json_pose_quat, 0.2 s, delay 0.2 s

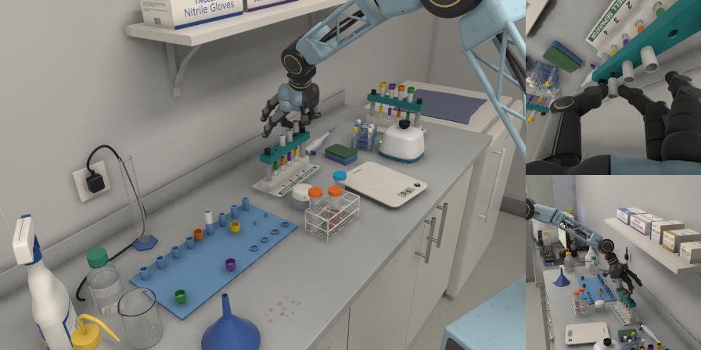R 896 19 1076, 45 -22 -86, 46 89 1, 12, tips 0 -20 175, 30 95 176, 0 16 178, -30 95 176. Base. Camera -106 710 1592, 76 -43 -50, -52 -85 -5
{"arm": {"position": [0.896, 0.019, 1.076], "rotation": [0.256, 0.232, 0.937, -0.056], "gripper": 0.012, "thumb": [0.000, -0.020, 0.175], "index": [0.030, 0.095, 0.176], "middle": [0.000, 0.016, 0.178], "ring": [-0.030, 0.095, 0.176]}, "base": [0.000, 0.000, 0.000]}

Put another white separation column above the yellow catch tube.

{"arm": {"position": [0.897, 0.019, 1.058], "gripper": 0.000, "thumb": [0.000, -0.012, 0.173], "index": [0.030, 0.094, 0.176], "middle": [0.000, 0.003, 0.173], "ring": [-0.030, 0.094, 0.176]}}
